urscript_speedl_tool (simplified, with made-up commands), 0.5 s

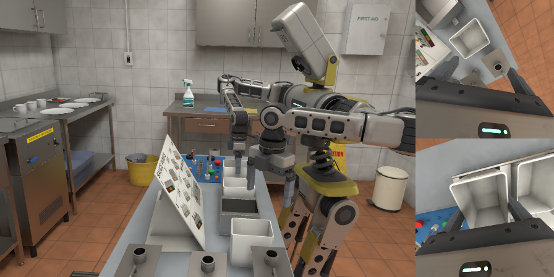R 138 470 1170, 0 100 -1, -5 -1 -100, 89. L 167 359 709, 0 100 0, 64 0 -77, 110. Base. Camera 607, 1 29 96, 100 -2 0

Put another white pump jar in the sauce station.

right: speedl(in_tool([-0.001, 0.001, 0.058, 0.00, -0.02, 0.00]), a=5)
right: rq_move(20)
left: speedl(in_tool([0.000, 0.000, 0.000, 0.00, 0.00, 0.00]), a=5)
left: rq_move(0)
set_base([0.000, 0.000, 0.000])
